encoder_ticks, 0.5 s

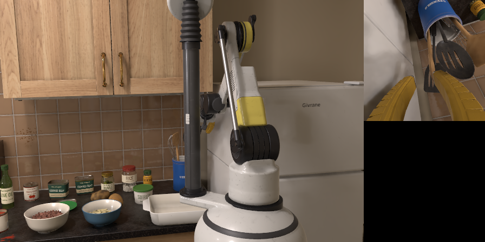R joints -45 27 135 -6 40 11, 546 492 310, 59 50 -64, -62 79 5, 37. Torso joints 302. Camera -989 -427 625, 82 55 -15, 56 -83 -2
1537,2357,3589,1985,2502,2170,37,302

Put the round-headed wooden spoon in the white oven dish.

1537,2407,3592,2016,2498,2130,36,302
